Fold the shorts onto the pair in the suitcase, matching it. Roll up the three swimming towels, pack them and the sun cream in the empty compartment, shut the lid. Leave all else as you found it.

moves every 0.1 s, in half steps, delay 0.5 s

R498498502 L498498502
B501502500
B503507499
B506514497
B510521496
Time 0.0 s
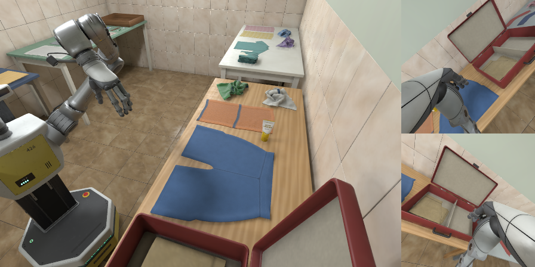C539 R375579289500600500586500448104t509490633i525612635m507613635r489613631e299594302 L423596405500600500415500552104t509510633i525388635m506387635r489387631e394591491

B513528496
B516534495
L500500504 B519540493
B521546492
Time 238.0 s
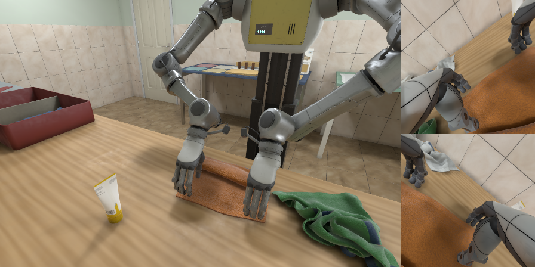C527 R493610380499600499457499410071t511507634i525594635m506594635r488595631e465536480 L537610359499600499543501590071t511493634i525405636m506405635r489405631e614503364

R501504502 L501506504
R503512501 L503512508
R503514503 L503514509
R501512504 L503512509
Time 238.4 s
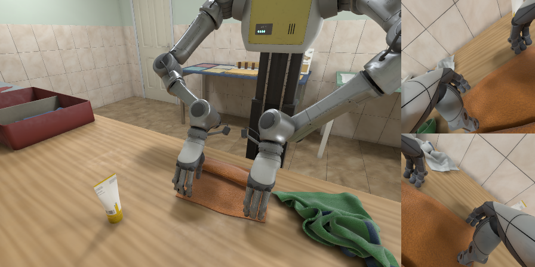C527 R493611380499600499457499410071t511507634i525594635m506594635r488595631e465536480 L537611359499600499543501590071t511493634i525405636m506405635r489405631e614503364

R501508502 L500508506
hold
L501502504
Lm500501500e492498501
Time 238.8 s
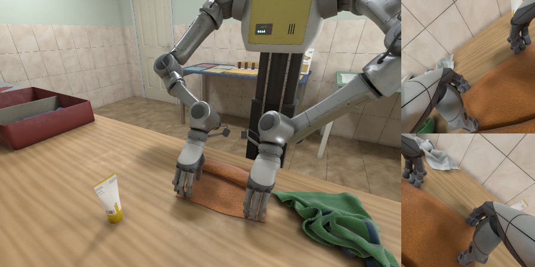C527 R493613380499600499457499410071t511507634i525594635m506594635r488595631e466537480 L538613360499600499543501590071t511493634i525405636m506405635r489405631e614505364

Rm500501501 Li500501500
hold
Rt500502500i500498501m500499501r500498500 Lt500498500i500502500m500502501r500501500
Rt501505500i500495500m500495500r500495500 Lt501495500i500505500m500505500r500505500
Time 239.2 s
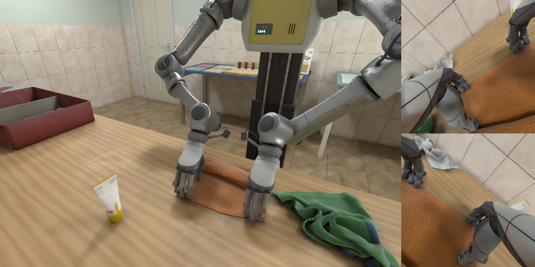C527 R493614380499600499457499410071t511507634i525594635m506594635r488595631e467537480 L538614361499600499543501590072t512492634i525405635m506405635r489405631e614506365

hold
Rm500495500r500495500 Lt501495500i500505500m500505500r500505500
Rt501505500i500495500m500495500r500495500 Lt501495500i500505500m500505500r500505500
Ri500495500m500495500r500495500 Li500505500m500505500r500505500
Rt501505500i500495500m500495500r500495500 Lt501495500i500505500m500505500r500505500
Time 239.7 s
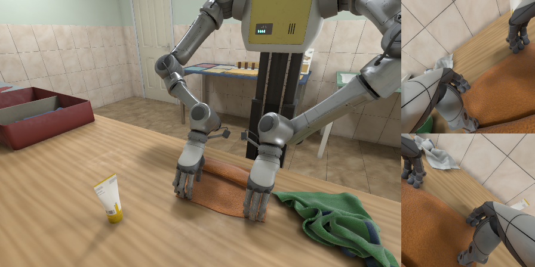C527 R493614380499600499457499410071t511507634i525594635m506594635r488595631e467537480 L538614361499600499543501590071t512492634i525405635m506405635r489405631e613505365

Rt501505500i500495500m500495500r500495500 Lt501495500i500505500m500505500r500505500
Rt501505500i500495500m500495500r500495500 Li500505500m500505500r500505500
Rt501505500i500495500m500495500r500495500 Lt501496500i500505500m500505500r500505500
Rt501505500i500495500m500495500r500495500 Lt501495500i500505500m500504500r500505500
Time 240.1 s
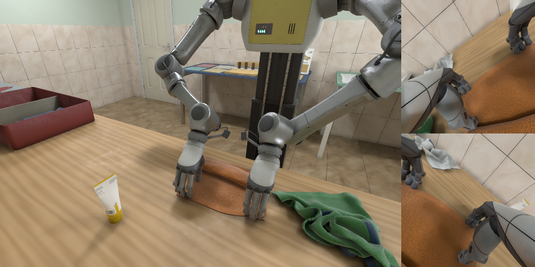C527 R493614380499600499457499410062t512510634i525588635m506588635r488587631e467537480 L538614361499600499543501590061t512488634i525411635m506411635r489412631e613505365

Rt501505500i500495500m500495500r500495500 Li500505500m500504500r500505500
Rt501505500i500495500m500495500r500495500 Lt501495500i500505500m500504500r500505500
Rt501505500i500495500m500495500r500495500 Li500505500m500504500r500505500
Rt501506500i500495500m500495500r500495500 Lt501495500i500505500m500504500r500505500
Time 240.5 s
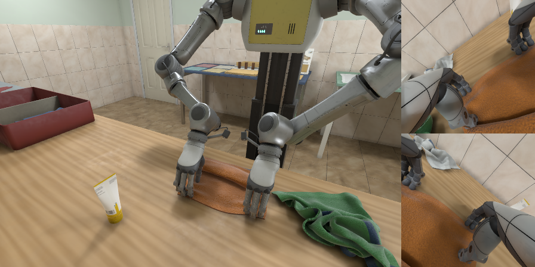C527 R493614380499600499457499410054t512513634i525584635m506583635r488582631e467537480 L538614361499600499543501590053t513485634i525416635m506416635r489418631e613505365

Ri500495500m500495500r500495500 Lt501495500i500505500m500504500r500505500
Rt501506500i500495500m500495500r500495500 Li500505500m500504500r500505500
Rt501506500i500495500m500496500r500495500 Lt501495500i500506500m500504500r500505500
Rt501506500i500495500m500496500r500495500 Li500506500m500504501r500505500
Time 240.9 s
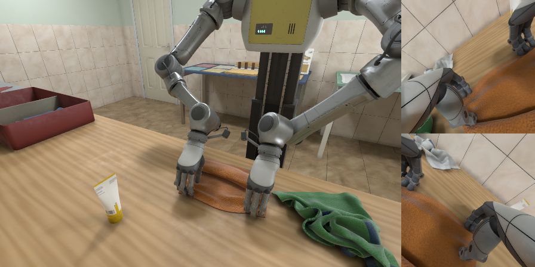C527 R493614380499600499457499410046t513516634i525578635m506577635r488575631e467537480 L538614361499600499543501590045t513482634i525421635m506421635r489424631e613505365

Rt501506500i500495500m500496500r500495500 Lt501495500i500506499m500504500r500505500
Rt501506500i500494500m500496500r500495500 Lt501495500i500506500m500504500r500506500
Rt501506500i500494500m500495500r500495500 Lt501495500i500505500m500505500r500506500
Rt501506500i500494500m500495500r500495500 Lt501494500i500505500m500504500r500506500
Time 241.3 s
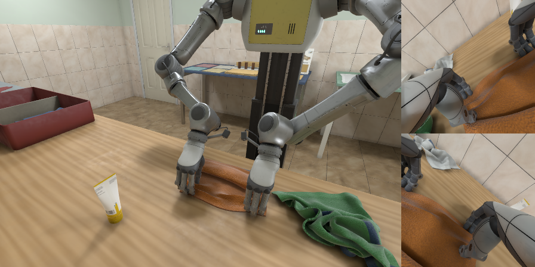C527 R493614380499600499457499410035t514520634i525572636m506571635r488568631e467537480 L538614361499600499543501590035t514478634i525427636m506427635r489431632e613505365

Rt501506500i500494500m500495500r500495500 Lt501494500i500506500m500504500r500506500
Rt501507500i500493500m500495500r500494500 Lt501494500i500506500m500505500r500506500
Rt501507500i500493499m500495500r500494500 Lt501494500i500506500r500506500
Rt501508500i500492499m500495500r500495500 Lt501494500i500507499m500505500
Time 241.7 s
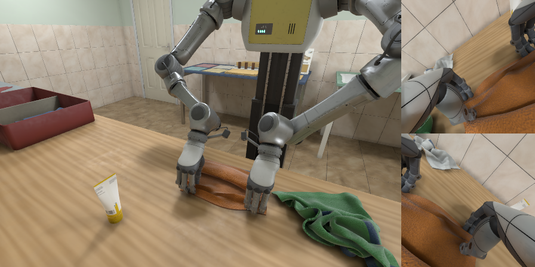C527 R493614380499600499457499410025t514525634i525566636m506566635r488562631e467537480 L538614361499600499543501590025t515474634i525434636m506432635r489438632e613505365

Rt501504500i500492499m500494500 Lt501494500i500506499m500505500
Rt501504499m500494499 Lt501493500i500506499m500505500
Ri499497499m500493499 Lt501497499m500505500
Rt502517497i498493498m500496498 Lm500506500
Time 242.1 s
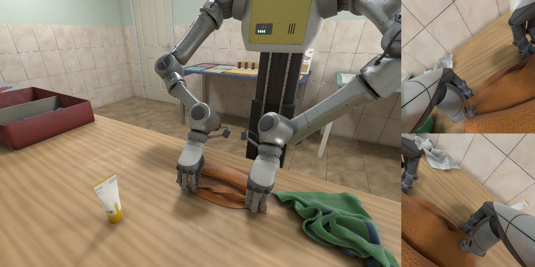C527 R493614380499600499457499410015t515529635i525560636m506560635r488556632e467537480 L538614361499600499543501590014t515468634i525440636m506437635r489445632e613505365

Rt504533489i496485493m499493495 Lm500506500
Rt506547480i493477489m499489493 Lt502488497i498505498m500503498
Rt507547476i492476487m498487492 Lt503471490i496514494m499506495
Rt506546477i491478489m498486493 Lt506457481i493521489m499510493
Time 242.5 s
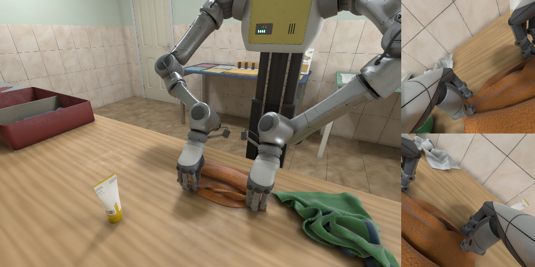C527 R493614380499600499457499410011t515529635i526555636m507556636r488552632e467537480 L538614361499600499543501590006t516466635i526446636m507442636r489448632e613505365

Rt507547476i492477487 Lt506454477i492523488m499512493
Rt507547476i492476487m496485493 Lt506456477i490520489
Rt507548476 L502504499t506456477i491523487
Rt507547476m497484492 Lt506456477m496514493
